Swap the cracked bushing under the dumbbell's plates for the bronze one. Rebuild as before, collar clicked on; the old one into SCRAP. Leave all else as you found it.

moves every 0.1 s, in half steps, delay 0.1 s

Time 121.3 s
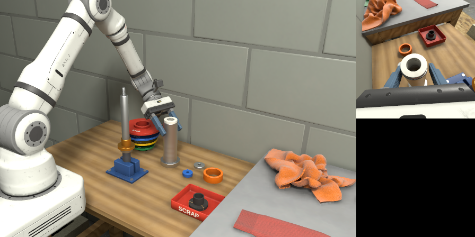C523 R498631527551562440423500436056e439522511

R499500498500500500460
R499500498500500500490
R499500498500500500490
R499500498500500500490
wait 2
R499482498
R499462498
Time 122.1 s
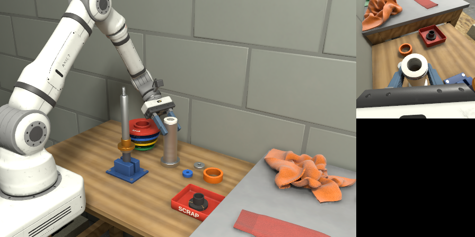C523 R499630527551562440424500436049e439522511

R499422498
R496388500499498498500
R492364501501496497500
R488364498
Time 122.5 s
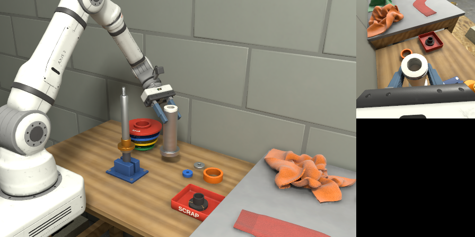C523 R498616527550562440424499435049e436516505

R485368495501496497500
R482374492499496498500
R479374491498496496500
R473374487498496496500
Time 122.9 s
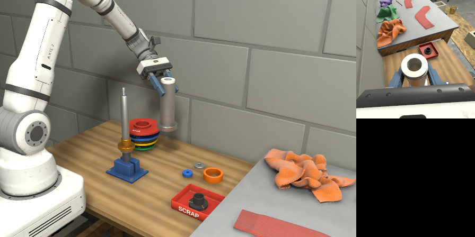C523 R496591526552563442426499433049e427506492

R466376486499496498500
R460380482501496497500
R451384477501496497500
R445388473
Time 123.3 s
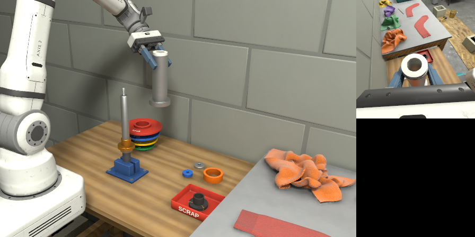C523 R489568522554562443428499431049e418499480

R435396469499496498500
R425408466499496498500
R414428460499496498500
R411450459
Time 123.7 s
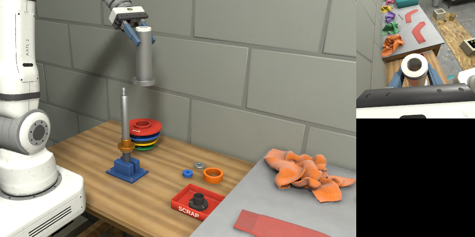C523 R476549516555562444430499429049e409495465

R424486464499498498500
R447514477499498498500
R474540489
R490550498
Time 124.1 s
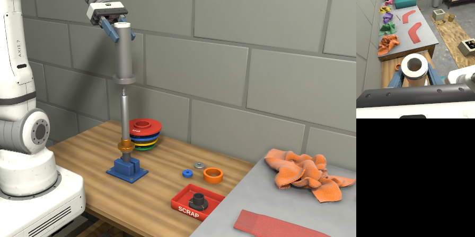C523 R462549509557562446431500428049e404494454

R496544502500500500500
R496528502
R496508500
R498498501
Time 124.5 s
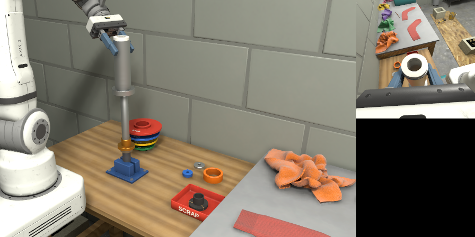C523 R462558509556562446431500428049e404494455

hold
R498492501
hold
hold
R500500500499500498500
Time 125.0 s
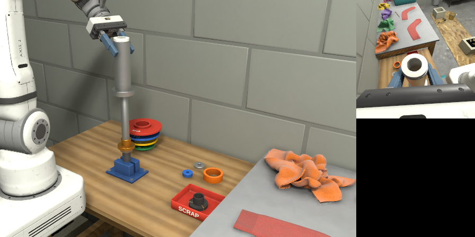C523 R462558509556562446431500428049e404494455

R500510500
R499528498
R497544499497500499500
R498564501
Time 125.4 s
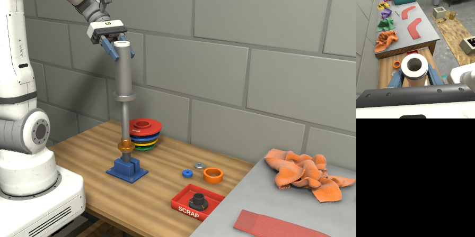C523 R462563509557562446431500428049e404494456

R496576502
R496584502
R496584500
R498576501
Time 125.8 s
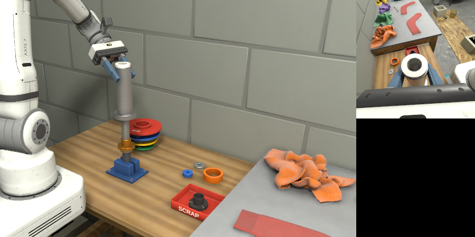C523 R462580509557562446431500428049e406495463

R498566501
R496544500
R496526500
hold
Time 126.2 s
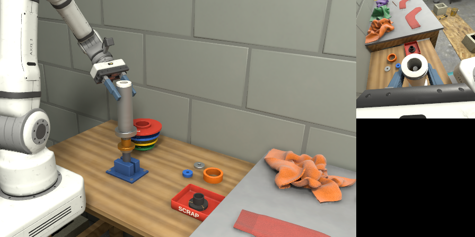C523 R462593509557562445431500428049e409496472

hold
R498492501
hold
hold
hold
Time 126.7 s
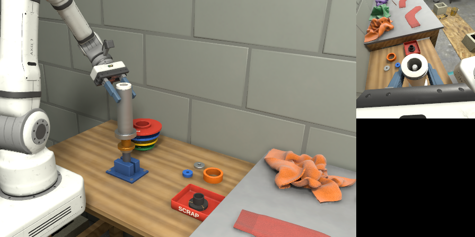C523 R462594509557562446431500428049e410497473

R496494502
R496498502
R496502502
R497502499
R498502501
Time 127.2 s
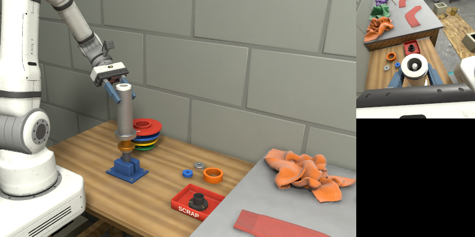C523 R462595509557562445431500428049e410497474

R498500501
R498500501
R497500499
hold
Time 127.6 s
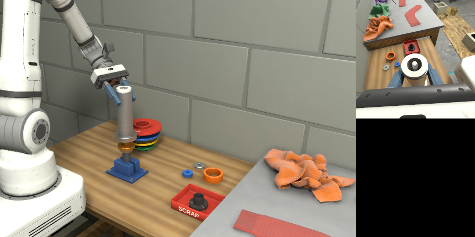C523 R462597509557562446431500428049e410497475

hold
hold
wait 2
R498502501
R498510501
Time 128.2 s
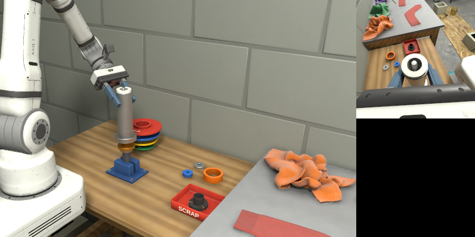C523 R462598509557562445431500428049e410497476

R498516501
R498512501
R496506502
R497508499500500500531
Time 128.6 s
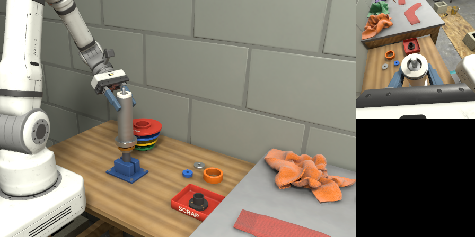C523 R462602509557562445431500428049e411498479

hold
R499500498
R500500500500500500500
hold
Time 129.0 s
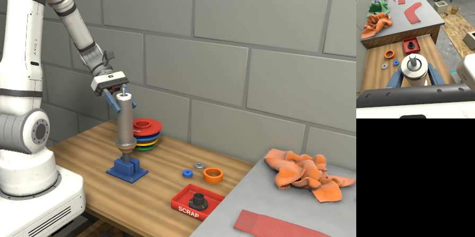C523 R462603509557562446431500428058e411498479

hold
hold
hold
hold
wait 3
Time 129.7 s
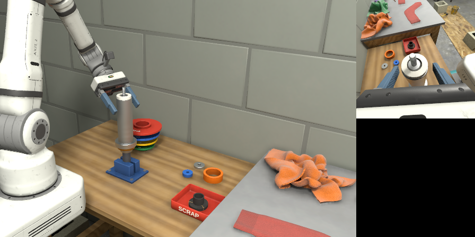C523 R462603509557562446431500428080e411499480

R488494512
R473486524
R452474546
R440468558
R445472560500498500500
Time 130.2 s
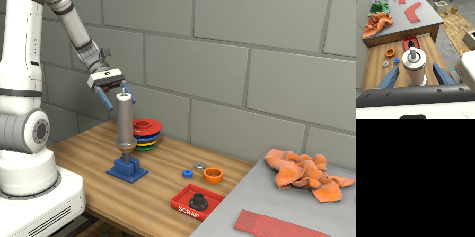C523 R457600514557562446431500428080e410499481

R465486556500496500510
R496510564500494500500
R522534580500490500500
R544554590500488500500
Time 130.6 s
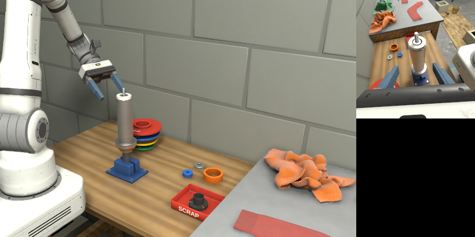C523 R450598526558562447433500426084e407501487

R553562591501486502500
R558566586500486500500
R559570584500484500500
R556574578502484499500
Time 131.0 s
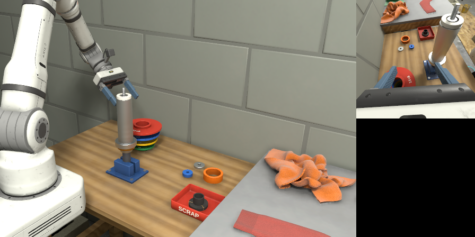C523 R459609544562562452439499420090e412510504

R553574569502486499500
R537564547502490499500
R522548526500492500500
R508524510
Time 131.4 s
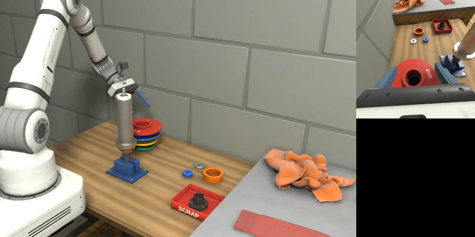C523 R469625558566562458447500415090e417522519

R502508504
hold
hold
hold
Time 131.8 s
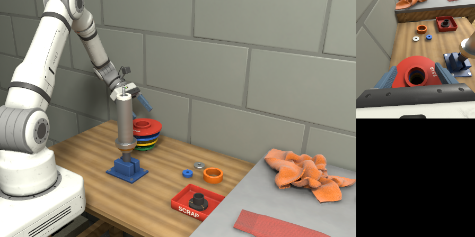C523 R470627559567562459448500414090e418523520

R500514500
R500530500
R500542500
R500540500
R500532500
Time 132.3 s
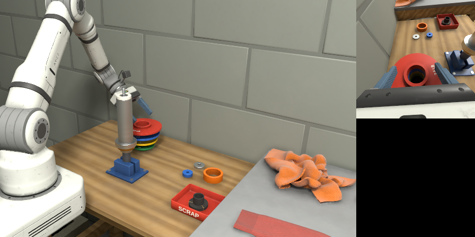C523 R470632559567562459448500414090e418525522

R500520500502500499460
R500510500502500499460
R500504500500500500460
hold
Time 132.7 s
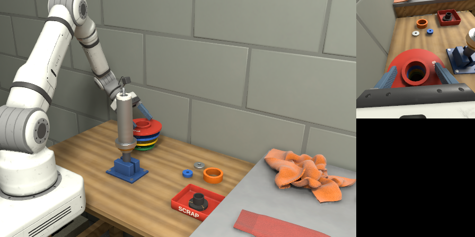C523 R470637559567562459448500415090e419528525

hold
R499498498500500500460
R499498498500500500460
R499498498500500500460
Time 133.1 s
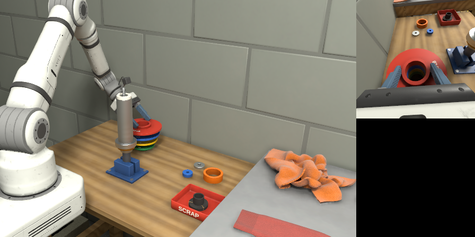C523 R470637559567562459448500414067e419528525

R499498498500500500490
R499498498500500500490
R499498498500500500490
hold
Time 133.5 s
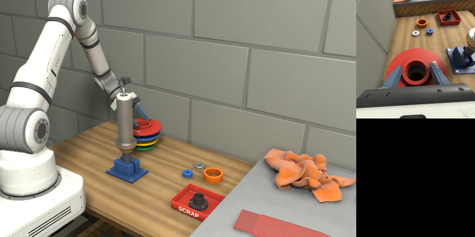C523 R470637559567562459448500414067e419528525

hold
R498484501
R500464500
R499426498500502500500
R500394496499506498500
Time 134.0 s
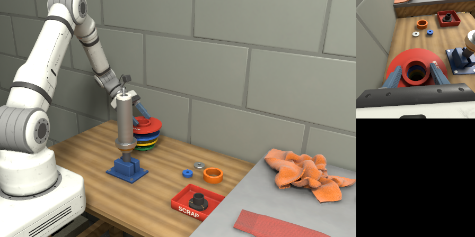C523 R470631559566562459448499415066e418525522

R501378493501506497500
R507378486501508497500
R512380478499508498500
R516384470499508498500
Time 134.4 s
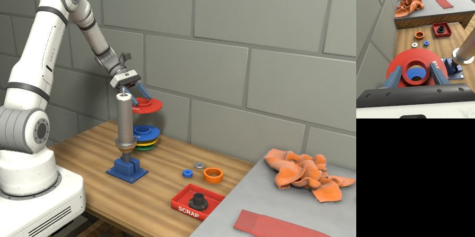C523 R471611557565562456444500417066e417517513

R518388460499508498500
R519392451499508498500
R518398440499508498500
R514406429499506498500
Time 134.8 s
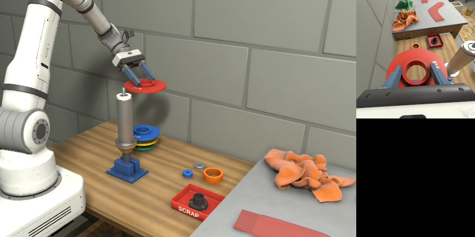C523 R475590549562562453440500420066e417508500

R506418415499506498500
R495430405499508498500
R476446400499508498500
R458460400499508498500
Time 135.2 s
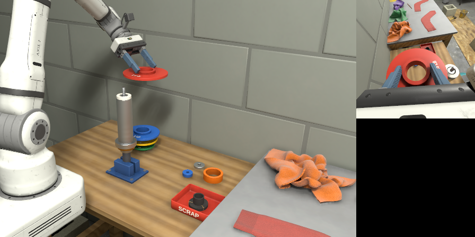C523 R476575531560562450436500423066e414500483

R439478406499508498500
R431494418499508498500
R441512442497506499500
R458526468
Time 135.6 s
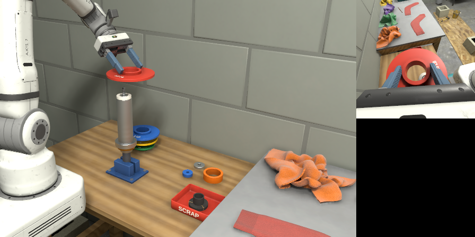C523 R463573512558562447432500427066e407495463

R480540489
R490548498500502500500
R496540500
R498526501
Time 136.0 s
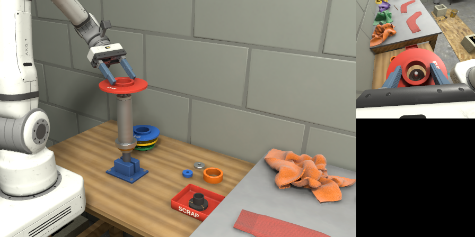C523 R461581510557562446431500428066e407495465

R498510501
R498500501
hold
hold
R498500501
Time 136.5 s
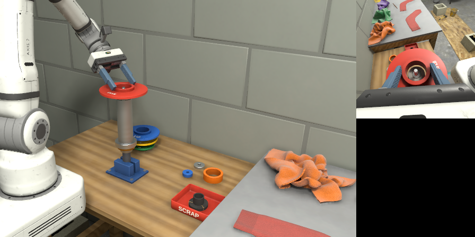C523 R461584510557562446431500428066e407495467

R500506500
R501510502
R498510501
R498508501499500498500
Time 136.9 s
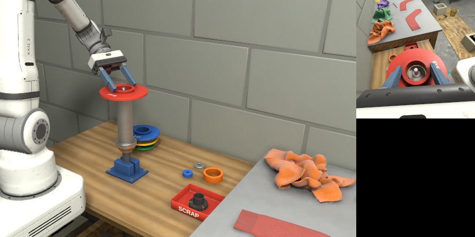C523 R461586511557562446431500428066e408496469

R497506499
hold
hold
R498494501
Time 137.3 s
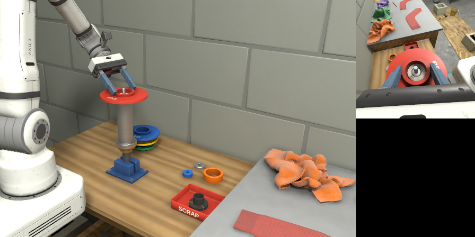C523 R461588510557562446431500428066e408496470

hold
hold
R498508501
R498526501
R500550500
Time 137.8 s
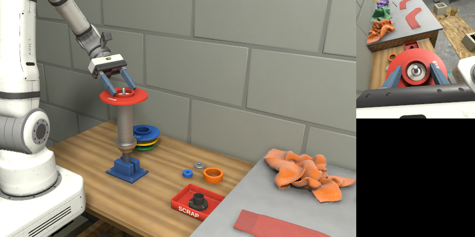C523 R461590511557562446431500428066e408496470

R500566500
R498578501497500499500
R498582501
R498582501
